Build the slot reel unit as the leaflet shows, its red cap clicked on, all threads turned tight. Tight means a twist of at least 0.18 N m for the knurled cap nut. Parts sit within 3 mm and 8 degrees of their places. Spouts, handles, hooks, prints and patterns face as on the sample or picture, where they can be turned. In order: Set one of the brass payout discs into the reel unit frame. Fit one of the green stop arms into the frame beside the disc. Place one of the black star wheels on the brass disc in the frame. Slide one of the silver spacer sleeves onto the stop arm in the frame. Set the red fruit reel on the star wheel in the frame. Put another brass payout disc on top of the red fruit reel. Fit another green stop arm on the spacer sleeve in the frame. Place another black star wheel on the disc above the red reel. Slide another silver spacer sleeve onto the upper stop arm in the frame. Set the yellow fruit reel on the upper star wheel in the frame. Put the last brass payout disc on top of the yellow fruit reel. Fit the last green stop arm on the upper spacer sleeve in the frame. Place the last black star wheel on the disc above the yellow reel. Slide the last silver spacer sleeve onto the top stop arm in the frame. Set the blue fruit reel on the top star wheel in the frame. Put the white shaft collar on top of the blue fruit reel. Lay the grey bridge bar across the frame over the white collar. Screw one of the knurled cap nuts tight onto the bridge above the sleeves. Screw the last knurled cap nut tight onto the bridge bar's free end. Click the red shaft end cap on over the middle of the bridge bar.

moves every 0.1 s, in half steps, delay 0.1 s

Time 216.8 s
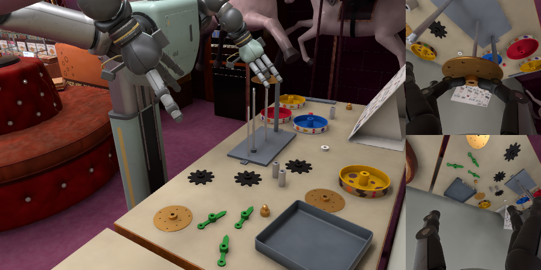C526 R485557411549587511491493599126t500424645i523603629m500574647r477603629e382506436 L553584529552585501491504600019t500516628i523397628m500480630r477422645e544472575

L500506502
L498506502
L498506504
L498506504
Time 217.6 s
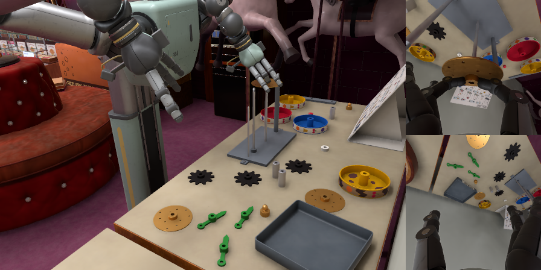C526 R485557411549587511491493599126t500424645i523603629m500574647r477603629e382506436 L553587529552585501491504600019t500516628i523397628m500480630r477422645e545474572

L500528502
L500554504
L500580502
L500598502
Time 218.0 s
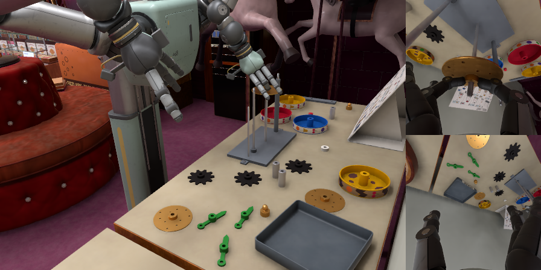C526 R485557411549587511491493599126t500424645i523603629m500574647r477603629e382506436 L553596529552585501491504600019t500516628i523397628m500479630r477422645e547478568

L500604504500498498500
L500602504
L500600504
L500600504
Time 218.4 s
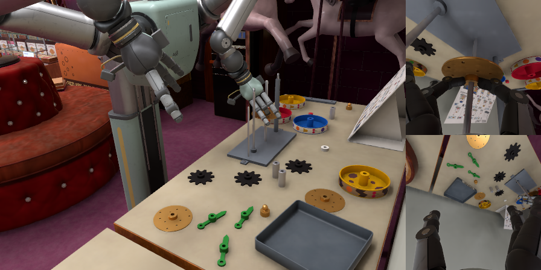C526 R485557411549587511491493599126t500424645i523603629m500574647r477603629e382506436 L553619529553585502490504599019t500516628i523397628m500479630r477422645e552496551

L500600504
L502590504
L502564504
L502536504
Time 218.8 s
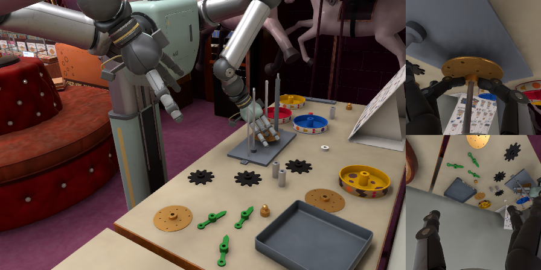C526 R485557411549587511491493599126t500424645i523603629m500574647r477603629e382506436 L553640529553585502491504599019t500516628i523397628m500479630r477422645e554516542

L502514504
hold
hold
L500496504
L500500504
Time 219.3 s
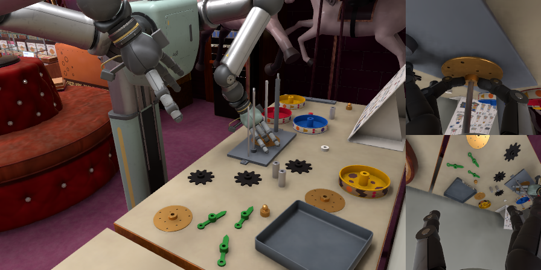C526 R485557411549587511491493599126t500424645i523603629m500574647r477603629e382506436 L553643529553585501491504599019t500516628i523397628m500479630r477422645e554521541

L500504504e509512507
L500506502e515520511
L500498502e496500498
Le491492493
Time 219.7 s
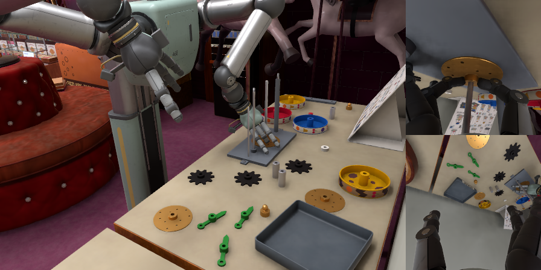C526 R485557411549587511491493599126t500424645i523603629m500574647r477603629e382506436 L553644529553585501491504599019t500516628i523397628m500479630r477422645e556524542

hold
hold
hold
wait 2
L500502504
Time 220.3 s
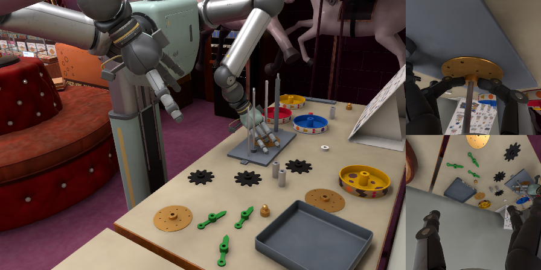C526 R485557411549587511491493599126t500424645i523603629m500574647r477603629e382506436 L553644529553585501491504599019t500516628i523397628m500479631r477422645e555522541

L500506504e509518507
L500498502e502500502
Le496492498
L500498502
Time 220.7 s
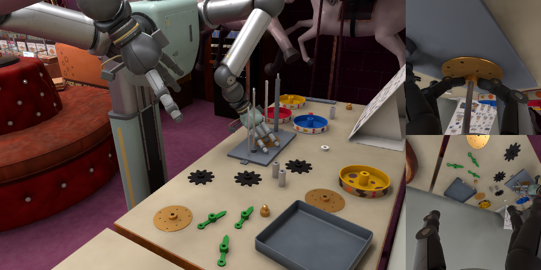C526 R485557411549587511491493599126t500424645i523603629m500574647r477603629e382506436 L553644529553585501491504599019t500516628i523397628m500479631r477422645e555523542

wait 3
Lt500487492m500521489
L500500502t500495497m500508497
Lt500501500m500500501e507512507
Lm500499500
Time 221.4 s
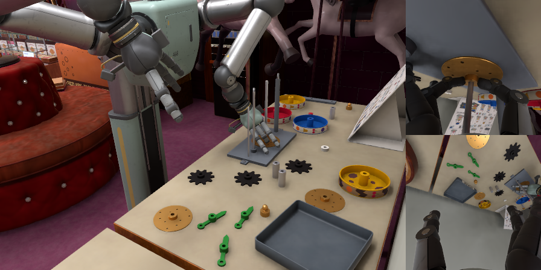C526 R485557411549587511491493599126t500424645i523603629m500574647r477603629e382506436 L553644529553585501491504599019t500516628i523397628m500479631r477422645e555523541

Lt500501500
Lt500501500m500499500
Lt500504500m500497500
Lt500509501m500495500r500492496
Lt500511501i500500501r500486492
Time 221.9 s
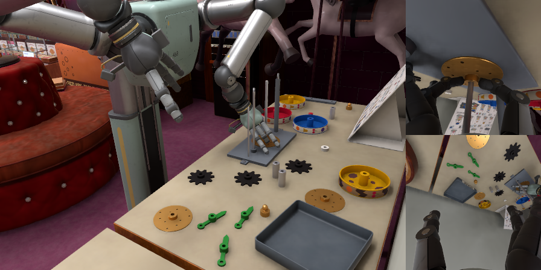C526 R485557411549587511491493599126t500424645i523603629m500574647r477603629e382506436 L553644529553585501491504599025t500519628i523397628m500476631r477422645e556524542

Lt500507501i500501501m500498499r500486492
L498500504t500506501m500501500r500487491
Lm500502500r500488492
Li500501501r500490493
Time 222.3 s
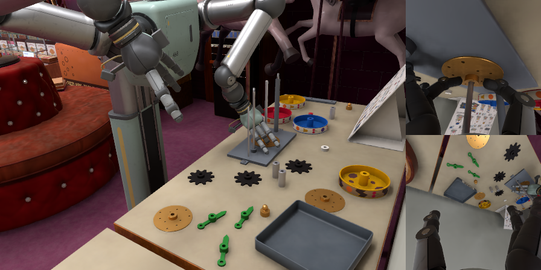C526 R485557411549587511491493599126t500424645i523603629m500574647r477603629e382506436 L553644529553585501491504599035t500526628i523397628m500474631r477406636e556524542

Li500502502r500493495
Lt500502502
hold
L500498502i500501501
L500486502i500501501
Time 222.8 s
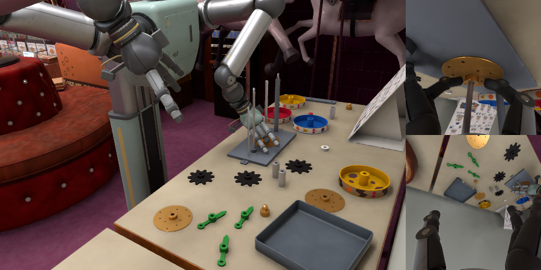C526 R485557411549587511491493599126t500424645i523603629m500574647r477603629e382506436 L553644529553585501491504599035t500527629i523397629m500475631r477398630e556524542

L500470504t500501501
L500448504t500499500i500499500
L498428502t500498499
L498404500
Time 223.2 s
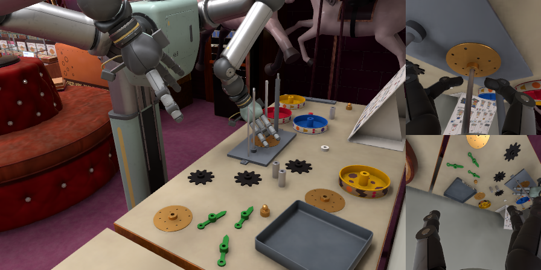C526 R486557411549587511491493599126t500424645i523603629m500574647r477603629e382506436 L553635529553585501491504599035t500528630i523397629m500475631r477398630e556518544

L498388502e485394541
L498380502i500499499e472382550
L498372502e455370560
L498372502500500500500e452380574
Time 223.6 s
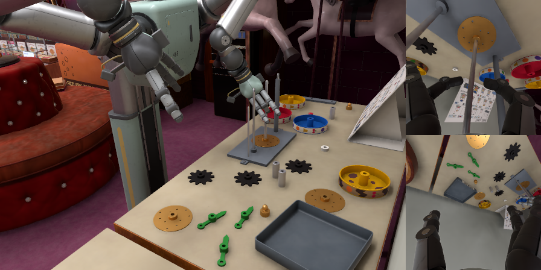C526 R485557411549587511491493599126t500424645i523603629m500574647r477603629e382506436 L553611529553585501491504599034t500527629i523399630m500475631r477398630e553497553

L498382502e463408579
L500398504e474434574
L502418504500502500500e481454563
L511442507500510500500e493472560
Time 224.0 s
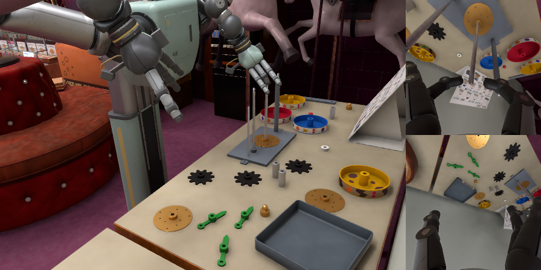C526 R485557411549587511491493599126t500424645i523603629m500574647r477603629e382506436 L553586529553585501491505599034t500527629i523399630m500475631r477398630e545475571

L525460512500520500500
L542476522500534500500
L554486531500546500500e552528625
L563488535500554500500e558552653
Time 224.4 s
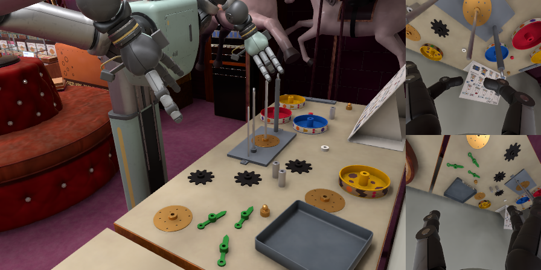C526 R485557411549587511491493599126t500424645i523603629m500574647r477603629e382506436 L559578532552585491511504599034t500527629i523399630m500475631r477398629e547471588

L571486538498558500500e546570676
L569486538498560500500e523584679
L569486536500560500500
L569486534500560498500
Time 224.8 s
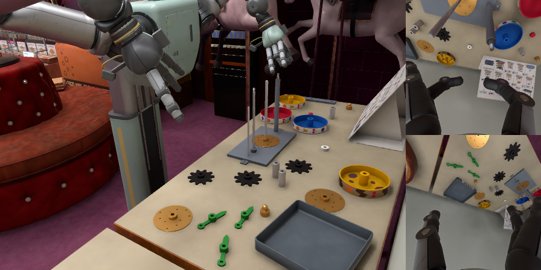C526 R486557411549587511491493599126t500424645i523603629m500574647r477603629e382506436 L574576539541586469552506585034t500527629i523399630m500475631r477398629e556486625

L569490536500564498500
L569498540500568500500
L562512545500570500500
L554528549500576498500
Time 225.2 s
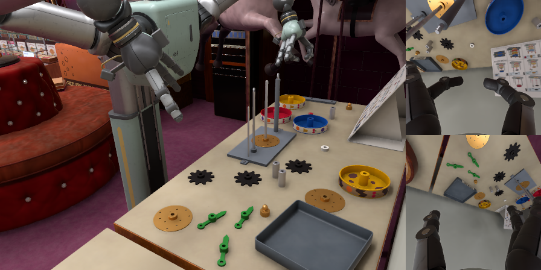C526 R485557411549587511491493599126t500424645i523603629m500574647r477603629e382506436 L589575547521586453586506550034t500527629i523399630m500475631r477398629e553506651

L542548552500578498500e509544511
L529566557500580498500e518538496
L517574556502576498500e528524476
L514572551502572498500e538516457
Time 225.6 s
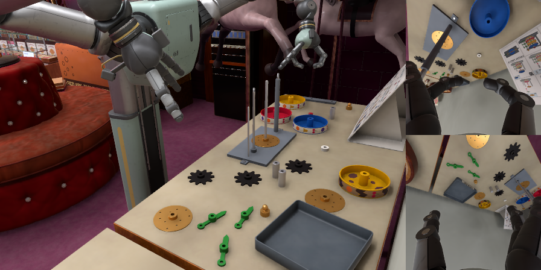C526 R486557411549587511491493599126t500424645i523603629m500574647r477603629e382506436 L597587559491586450600507494034t500527629i523399630m500475631r477398629e554516654

L510562543502564500500e538508455
L507552535502554500500e536508453
L504538526500540498500e527510462
L503526518500526498500
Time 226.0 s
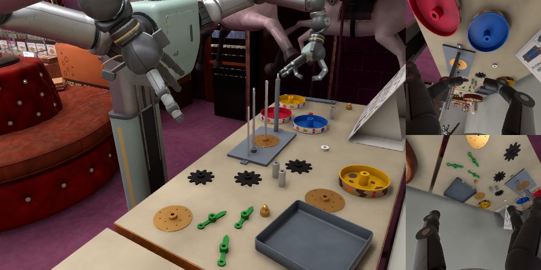C526 R486557411549587511491493599126t500424645i523603629m500574647r477603629e382506436 L599600567470586459587508452034t500527629i523399630m500475631r477398629e562519645

L501514512502516498500
hold
L498498502500500500500
hold
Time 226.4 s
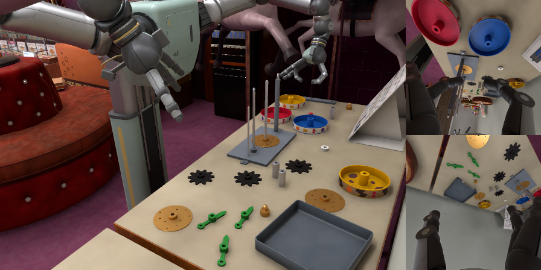C526 R485557411549587511491493599126t500424645i523603629m500574647r477603629e382506436 L599603569466586463582508443034t500527629i523399630m500475631r477398629e565519641

hold
hold
L498500500
hold
L498500500
L498500500
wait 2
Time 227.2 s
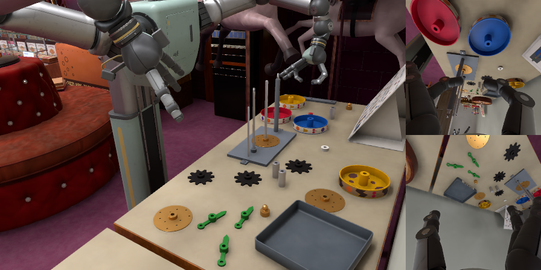C526 R486557411549587511491493599126t500424645i523603629m500574647r477603629e382506436 L599603569466586463582508443034t500527629i523399630m500475631r477398629e565519641

B499499501
B494492511
B486479529
B479467545
B476462551
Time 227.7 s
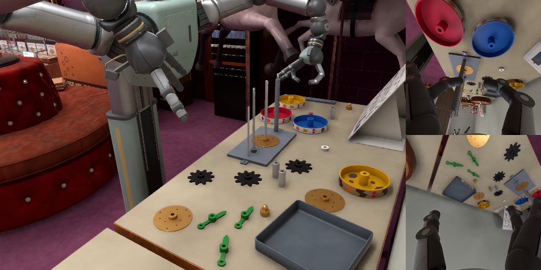C526 R488556411548587512487493599126t500424645i523603629m500574647r477603629e382506431 L595604573467586461584508447034t500527629i523399630m500475631r477398629e557519643

B477465546
B484476532
B494491514
hold
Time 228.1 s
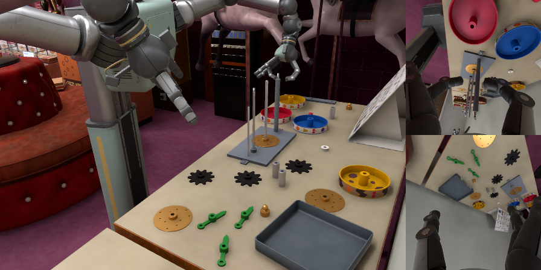C526 R489557405547586519474493596126t500424645i523603629m500574647r477603629e385506414 L574602581474587457591507459034t500527629i523399630m500475631r477398629e529520647

hold
hold
hold
hold
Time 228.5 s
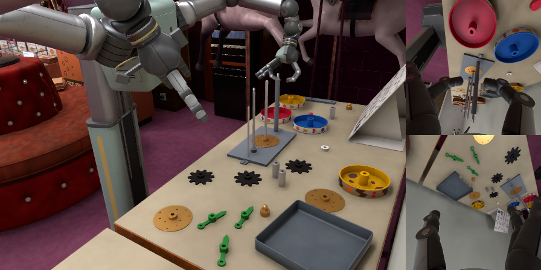C526 R494557408546587519473493596126t500424645i523603629m500574647r477603629e386506414 L577604584473586457591508459034t500527629i523399630m500475631r477398629e530520648

hold
hold
hold
hold
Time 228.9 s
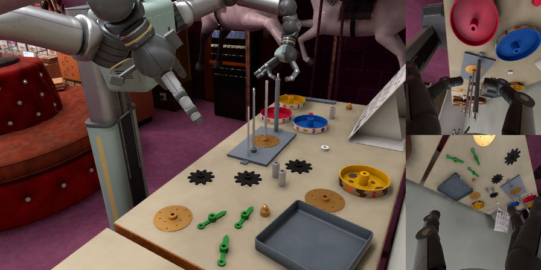C526 R491557407546587519473493596126t500424645i523603629m500574647r477603629e385506414 L576603582474586457591507459034t500527629i523399630m500475631r477398629e529519647

L501490492500496500500
L506478478500490500500
L511466463500482500500
L518458449500476500500
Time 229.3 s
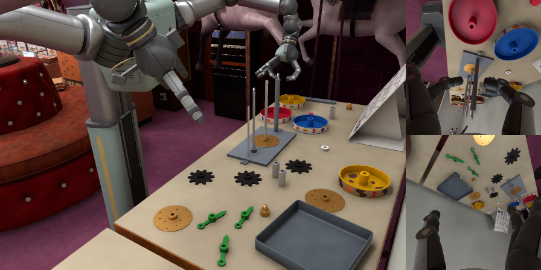C526 R492557407546587519473493596126t500424645i523603629m500574647r477603629e385506414 L577601580475586456592508462034t500527629i523399630m500475631r477398629e529519647

L523448438500472500500
L526440430500468500500
L528436424498464500500
L529436422498464500500
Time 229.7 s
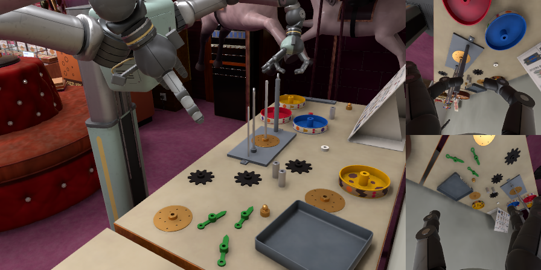C526 R492557407546587519473493596126t500424645i523603629m500574647r477603629e386506414 L583591567484587452598508482034t500527629i523399630m500475631r477398629e531517645

L525444418500462500500
L519456415500462500500e519484463
L509474410498462500500e519490465
L501492410498462500500e523498460
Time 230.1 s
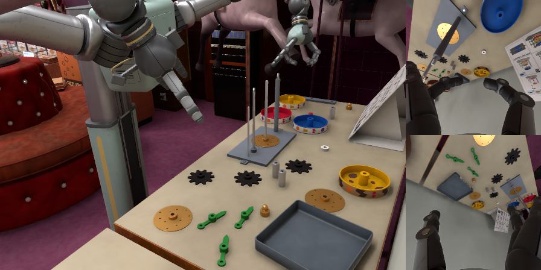C526 R492557407546587519473493596126t500424645i523603629m500574647r477603629e385506414 L589579548498587450599508510034t500527629i523399630m500475631r477398629e535514638

L494512407500464500500e528504452
L488526405500464500500e531510444
L484534404498462500500e531512436
L482536406498464500500
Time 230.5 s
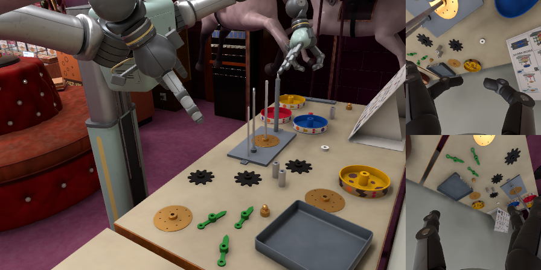C526 R492557407546587519473493596126t500424645i523603629m500574647r477603629e385506414 L588581527513587452592508538034t500527629i523399630m500475631r477398629e541514627

L480540406500464500500
L480540404500464500500
L482538404500464500500
L482540404500464500500e514510383
